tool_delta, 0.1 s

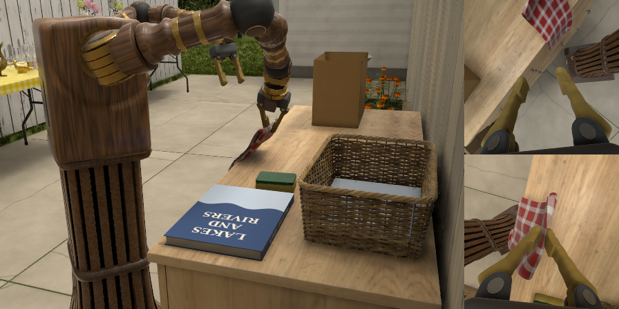R 104 365 1307, -6 92 38, 94 19 -30, 3. L -6 262 1537, 27 87 -42, -85 0 -53, 51. Camera 1279, -1 32 95, 100 3 0

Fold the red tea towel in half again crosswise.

R495544513505500502497 L500500500
